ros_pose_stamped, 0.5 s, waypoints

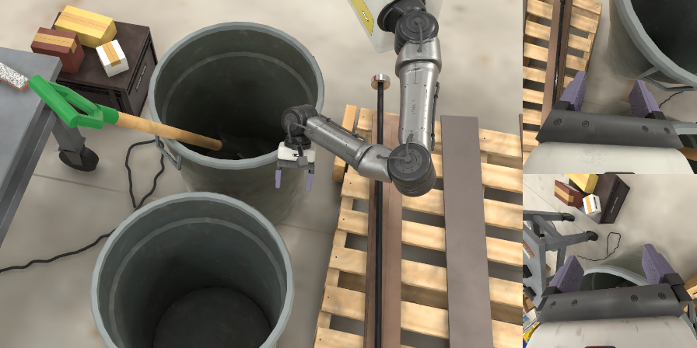R 405 -293 711, 46 -35 -82, -89 -11 -45, 94. L 433 402 634, 32 59 -74, 89 -46 2, 70. Base. Camera 770 1202 2274, -14 -46 -88, -94 34 -3
right_pose: {position: {x: 0.4050, y: -0.2934, z: 0.7106}, orientation: {x: -0.684, y: 0.665, z: -0.298, w: 0.037}}
right_gripper: {position: 0.0940}
left_pose: {position: {x: 0.4334, y: 0.4020, z: 0.6343}, orientation: {x: -0.797, y: -0.487, z: -0.311, w: 0.179}}
left_gripper: {position: 0.0697}
base: {forward: 0.0000, left: 0.0000, turn_left: 0.000}

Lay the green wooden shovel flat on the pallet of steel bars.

right_pose: {position: {x: 0.4052, y: -0.2936, z: 0.7107}, orientation: {x: -0.684, y: 0.665, z: -0.297, w: 0.037}}
left_pose: {position: {x: 0.5075, y: 0.2557, z: 0.6765}, orientation: {x: -0.852, y: -0.277, z: -0.425, w: 0.127}}
base: {forward: -0.0001, left: 0.0000, turn_left: 0.000}
